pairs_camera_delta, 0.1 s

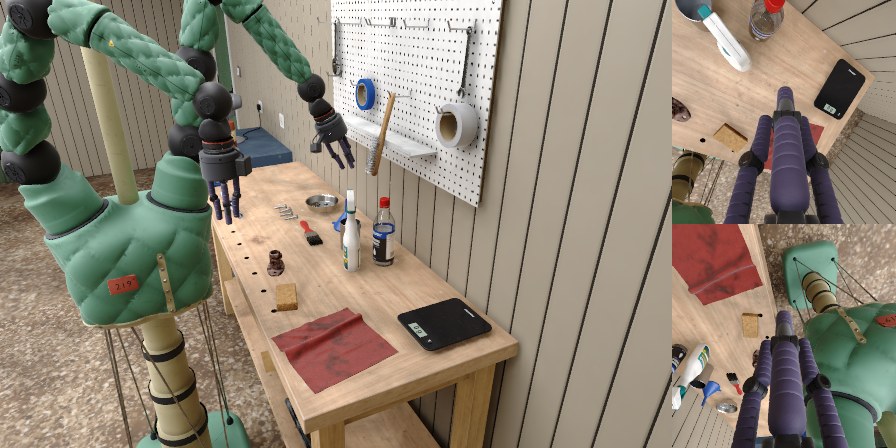R -238 -20 1002, 2 90 43, -70 32 -64, 29. L 36 -182 1353, 42 76 49, 90 -31 -29, 29. Camera 832, -3 -90 -43

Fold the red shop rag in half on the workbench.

R: position x=+12 y=+22 z=+28 rotation rx=-0.2 ry=-1.6 rz=-1.2 | L: position x=-2 y=+27 z=-8 rotation rx=+4.1 ry=+7.6 rz=+8.3
